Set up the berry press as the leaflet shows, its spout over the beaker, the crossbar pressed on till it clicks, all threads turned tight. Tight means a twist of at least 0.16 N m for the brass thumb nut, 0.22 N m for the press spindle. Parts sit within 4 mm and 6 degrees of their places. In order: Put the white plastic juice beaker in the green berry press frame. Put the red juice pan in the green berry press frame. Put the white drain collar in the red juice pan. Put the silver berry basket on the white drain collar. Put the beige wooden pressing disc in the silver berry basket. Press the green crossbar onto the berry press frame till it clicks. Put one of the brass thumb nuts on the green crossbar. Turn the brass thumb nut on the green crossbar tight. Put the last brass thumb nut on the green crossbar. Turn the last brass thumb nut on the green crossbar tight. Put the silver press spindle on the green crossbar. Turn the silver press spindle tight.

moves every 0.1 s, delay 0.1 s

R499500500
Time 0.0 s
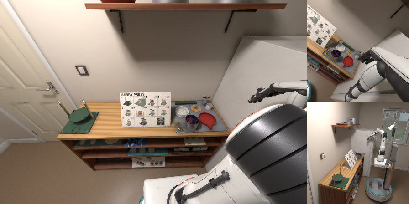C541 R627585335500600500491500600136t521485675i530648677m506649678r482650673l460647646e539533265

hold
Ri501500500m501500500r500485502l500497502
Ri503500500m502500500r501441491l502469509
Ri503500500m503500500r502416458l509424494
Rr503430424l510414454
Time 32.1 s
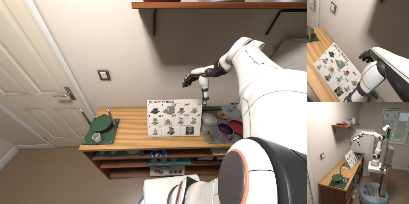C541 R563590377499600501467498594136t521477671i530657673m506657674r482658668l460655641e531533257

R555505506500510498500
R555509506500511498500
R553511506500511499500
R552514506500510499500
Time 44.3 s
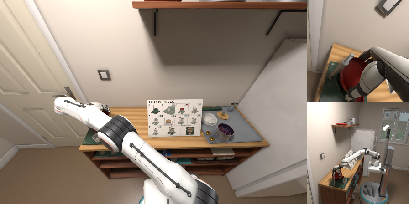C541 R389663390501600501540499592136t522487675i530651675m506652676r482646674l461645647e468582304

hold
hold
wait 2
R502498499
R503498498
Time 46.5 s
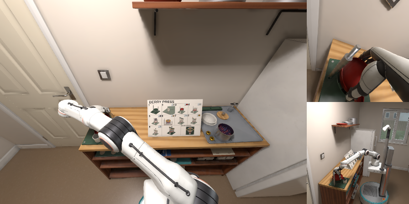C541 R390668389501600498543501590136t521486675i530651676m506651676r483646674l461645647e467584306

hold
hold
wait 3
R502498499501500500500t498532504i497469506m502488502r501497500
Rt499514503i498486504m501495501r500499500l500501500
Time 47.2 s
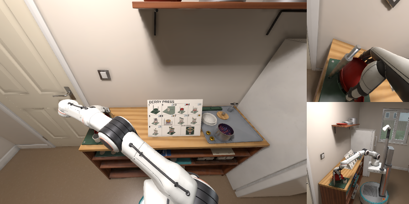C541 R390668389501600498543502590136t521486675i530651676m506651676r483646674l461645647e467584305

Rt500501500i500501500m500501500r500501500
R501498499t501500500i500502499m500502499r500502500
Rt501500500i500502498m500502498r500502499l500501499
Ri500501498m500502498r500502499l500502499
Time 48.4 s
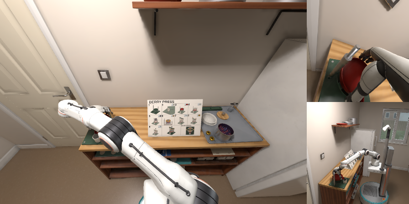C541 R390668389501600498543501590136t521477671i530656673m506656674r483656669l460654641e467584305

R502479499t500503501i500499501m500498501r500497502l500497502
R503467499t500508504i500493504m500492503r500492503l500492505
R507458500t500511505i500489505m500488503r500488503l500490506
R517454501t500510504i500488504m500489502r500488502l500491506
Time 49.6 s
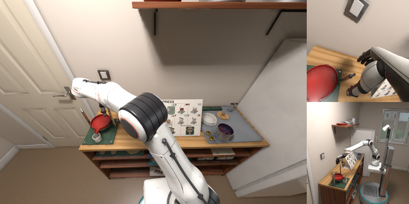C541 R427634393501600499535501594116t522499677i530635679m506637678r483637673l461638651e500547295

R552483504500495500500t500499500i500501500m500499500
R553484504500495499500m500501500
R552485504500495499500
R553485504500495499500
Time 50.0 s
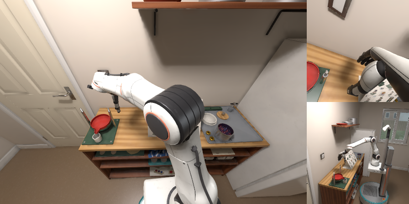C541 R450627396501600499527501596115t521499677i530636679m506636678r483637673l461638651e515539287

R554485504500494499500
R553487504500495500500
R554487504500495500500
R555488504501495499500
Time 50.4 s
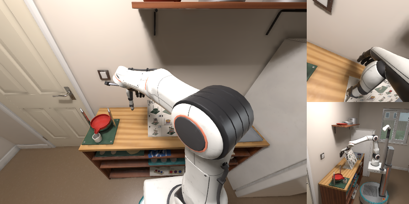C541 R473622398501600499518501598117t521497677i530636678m506636678r483637673l461638651e527535278

R554488504501495499500
R553489503500495500500
R554490504500495500500
R555491504500495499500
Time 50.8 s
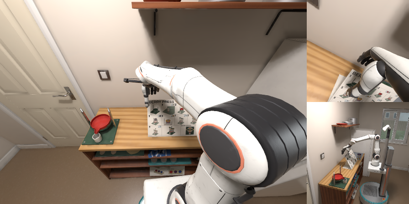C541 R496617400500600499509501600117t521497677i530636678m506636678r483637673l461638651e533533270

R554492503501495499500
R555492503501495499500
R554493503500495499500
R554494504500495500500
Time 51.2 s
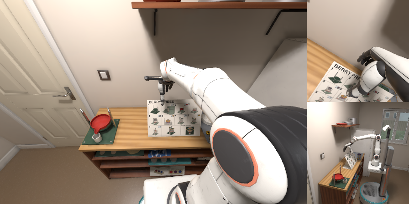C541 R520614402501600500500500600117t521497677i530636678m506636678r483637673l461638651e535533267

R554496504500495500500
R554497503500495499500
R554497503501494499500
R555499503500494499500
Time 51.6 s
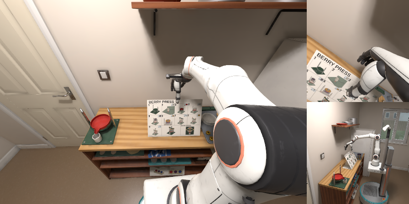C541 R544612404500600500492500600117t521497677i530636678m506636678r483637673l461638651e536533271

R554500504500495499500
R554502504500495499500
R555503503500495499500
R555506503500495499500
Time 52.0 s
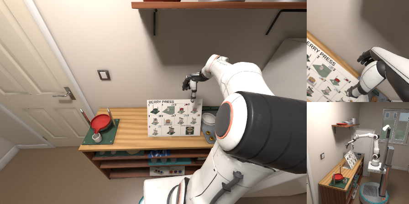C541 R567612406500600500483500598117t521497677i530636678m506636678r483637673l461638651e542535280

R554508504500495500500
R553511504500495500500
R552513504500495499500
R550516504501495499500
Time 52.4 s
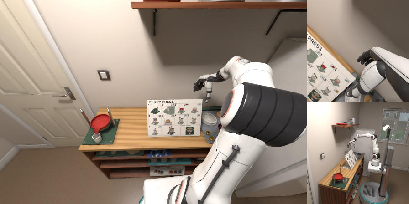C541 R594617408500600500473500596117t521497677i530636678m506636678r483637673l461638651e553539291

R549519504501495500500
R548522503500495500500
R547525503500495499500
R541532503500496499500
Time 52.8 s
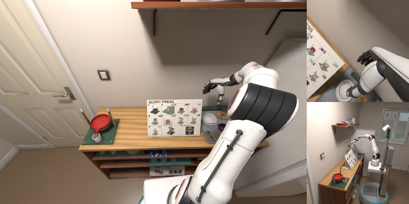C541 R615627410500600501465499594117t521497677i530636678m506636678r483637673l461638651e567548302

R533539503
R521546501501499499500
R511550500
R503552499
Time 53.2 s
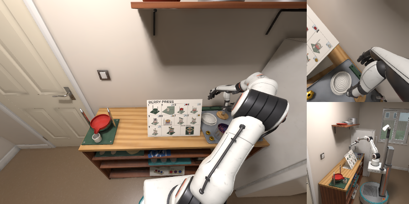C541 R626644411499600501462499593117t521497677i530636678m506636678r483637673l461638651e576557308

R499553499
R498549499
R498542499
R498533498
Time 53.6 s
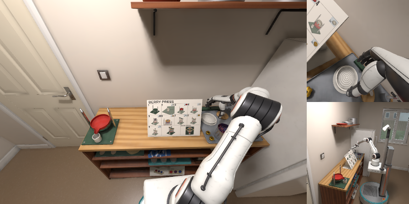C541 R627667411500600501462499593117t521497677i530636678m506636678r483637673l461638651e580563312

R498523498
R498510499
hold
R499499499500500500500
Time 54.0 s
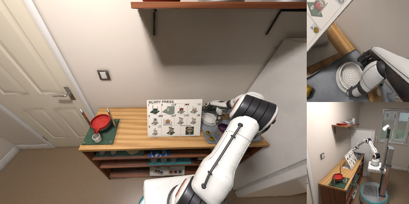C541 R626676411500600501463499593117t521497677i530636678m506636678r483637673l461638651e581565314

hold
hold
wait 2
R498498499
R497498499
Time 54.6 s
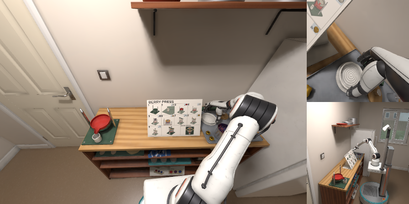C541 R626676411500600501463499593117t521497677i530636678m506636678r483637673l461638651e581565314

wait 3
Rt500499500
Rt500497500i501503500m500502500r500492500l500499501
Rt500493500i502508500m501506501r500458491l502476506
Rt500490499i503507500m502510500r502428461l508435493
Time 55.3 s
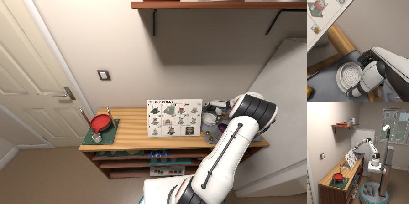C541 R626676411500600501463499593125t521494677i531641679m506639678r483622672l461630654e581565314

Rt500491499i503508499m503510500r503436434l510421456
Rr503466435l505449431
Rt500498499m501503500r502492467l501486445
Rl500502479
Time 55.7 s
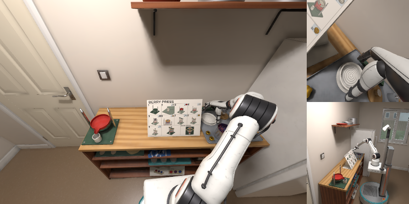C541 R626676411500600501463499593136t521485675i534647678m509648678r485557599l469554593e581565313

Rr500500497l501500495
Rt500499500r500501494l501501495
Rr500501495l500501496
Rr500500497l501501498
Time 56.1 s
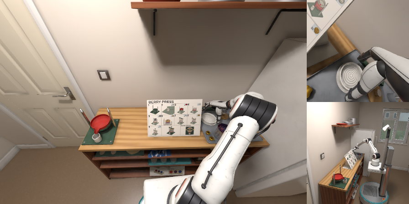C541 R626676411500600501463499593136t521484675i534647678m509649678r486557594l470555585e581565314

R499499499l500500499
R499505499
R499513500t500502501i500498501m500499500
R499516500t500505502i500495501m500496500
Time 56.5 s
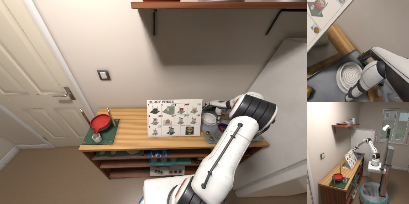C541 R626677411500600501463499593136t521484675i534647678m509649678r486557594l469555584e582566314

R499513500501500499500t500506502
R499507499i500498500m500496500
Rt500505501m500499500
Rt500499500
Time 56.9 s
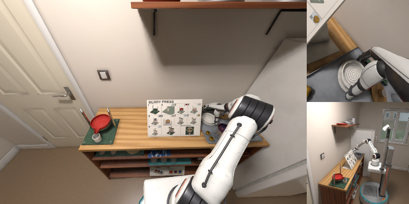C541 R626683412500600502463499593131t522490677i534642678m509644678r486557594l469555584e582568315

Rt500503500i500498500m500497500
Rt500516503i499491502m500490501r500501497l501501497
Rt500502500i500498500m500497500r500500501l501500500
Rt500496499i500498499m500496500r500500501
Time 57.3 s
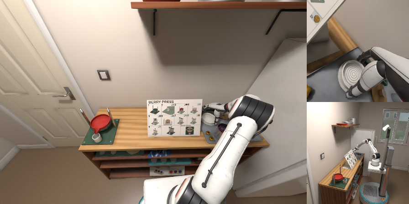C541 R626683412501600502463499593119t522498678i533638679m509638679r486557592l470556583e582568315

Rt500504500i500499500m500496499r500500501l500500501
Rt501526503i499489502m500486500r500501496l500501497
Rt501546501i499480503m500479499r500500496l501500496
Rt501547500i499479502m500477498r500500496l501501496
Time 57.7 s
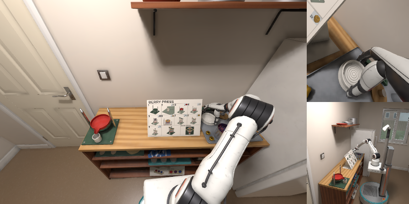C541 R626683411501600502463499593116t522499678i533637679m509636678r486557590l470556582e582568315

Rt502547499i499477502m500475498r500500496l501501496
Rt502546498r500500496
Rr500501496l500501497
Rr500501496l500501497
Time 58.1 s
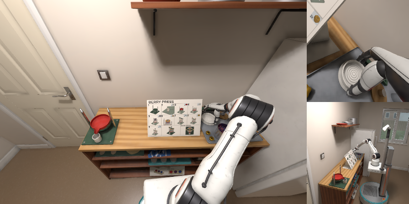C541 R626683411501600501463499593115t522499678i534636679m509636678r486557586l470557578e582568315

hold
R499498499r499501496l500501497
R499491499
R499482499
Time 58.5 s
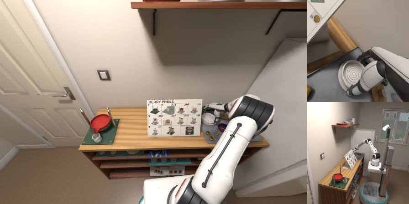C541 R626682411500600502463499593115t522499678i534636679m509636678r486558582l469558574e582567315

R499469499r500502498l500501499
R499458499
R500450500
R500446500
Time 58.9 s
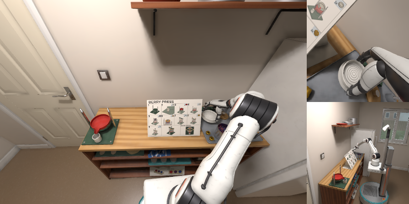C541 R626668411501600502463498593115t522499678i534636679m509636678r486560580l469560573e578561311

R500445500
R499444499
R499443499
R499444499
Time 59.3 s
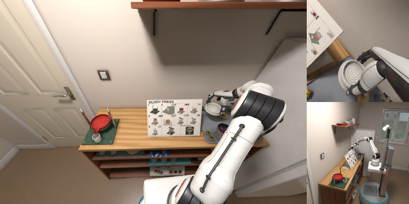C541 R626642412501600502463498593115t522499678i534636679m509636678r486560580l469560573e574555307

R496445499
R490447498499501501500
R479451497
R467458496500501500500
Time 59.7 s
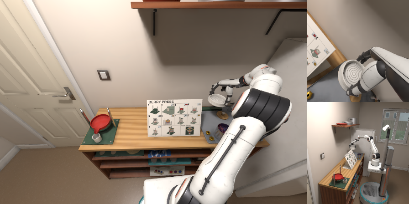C541 R623621411500600502464499593115t522499678i534636679m509636678r486560580l469560573e570551303

R457467495500502500500
R452475494
R448481494500502500500
R447484493500502500500
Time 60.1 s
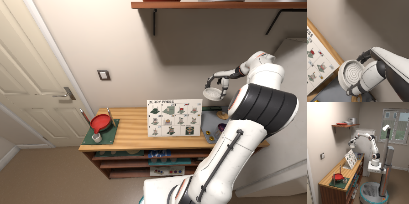C541 R604609409501600502466498594115t522499678i534636679m509636678r486560580l469560573e557541294

R447486493500502501500
R447488494
R447490494499501501500
R447492493499502500500
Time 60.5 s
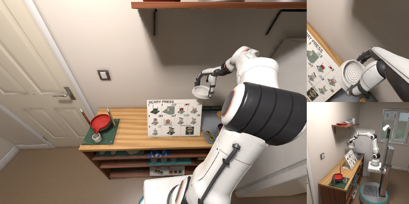C541 R581604407501600502469498595115t522499678i534636679m509636678r486560580l469560573e546536284

R446493493500502500500
R446494494500502501500
R447495494500502501500
R447496494
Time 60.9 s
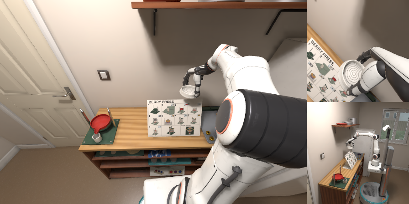C541 R557601405501600501473499596115t522499678i534636679m509636678r486560580l469560573e538534274

R447496494500501501500
R446497494500502501500
R446497494501502500500
R447498494501502500500
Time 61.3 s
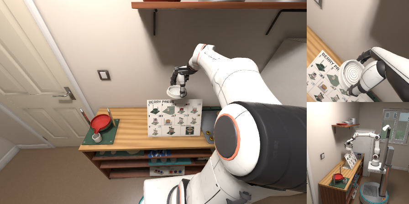C541 R531600402501600501476499597115t522499678i534636679m509636678r486560580l469560573e535533267

R447498494500502501500
R447499494
R447499494500501501500
R446500494500502501500
